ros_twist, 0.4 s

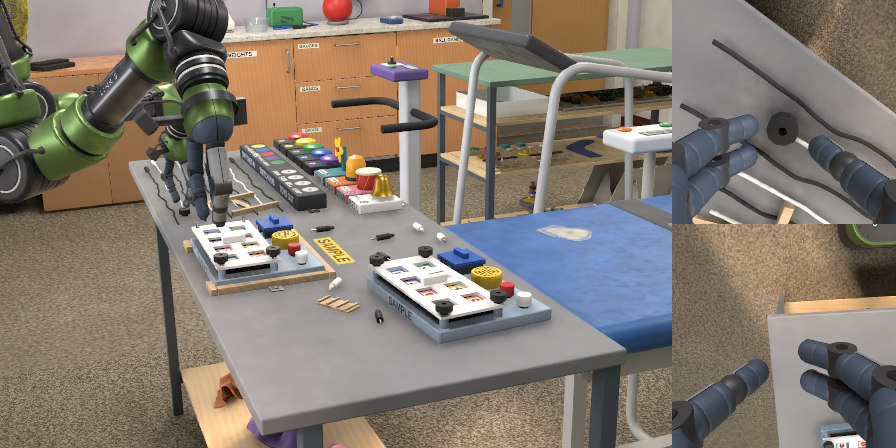R 378 -547 1074, 0 0 -100, -4 100 0, 20, tips 0 -19 145, 12 18 147, -12 18 147. L 465 360 842, 2 -3 -100, -49 87 -3, 34, tips 0 26 145, 12 -25 147, -12 -25 147. Base. Camera 196 -1605 1387, 29 91 -30, 95 -31 -3

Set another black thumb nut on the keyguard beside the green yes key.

right_twist: {linear: {x: 0.000, y: 0.000, z: 0.000}, angular: {x: 0.00, y: 0.00, z: 0.00}}
right_gripper: {position: 0.020}
right_thumb: {thumb_x: 0.000, thumb_y: 0.000, thumb_z: 0.000}
right_index: {index_x: 0.000, index_y: 0.000, index_z: 0.000}
right_middle: {middle_x: 0.000, middle_y: 0.000, middle_z: 0.000}
left_twist: {linear: {x: 0.000, y: -0.001, z: -0.042}, angular: {x: 0.00, y: 0.00, z: 0.00}}
left_gripper: {position: 0.034}
left_thumb: {thumb_x: 0.000, thumb_y: 0.000, thumb_z: 0.000}
left_index: {index_x: 0.000, index_y: 0.000, index_z: 0.000}
left_middle: {middle_x: 0.000, middle_y: 0.000, middle_z: 0.000}
cmd_vel: {linear: {x: 0.000, y: 0.000}, angular: {z: 0.000}}
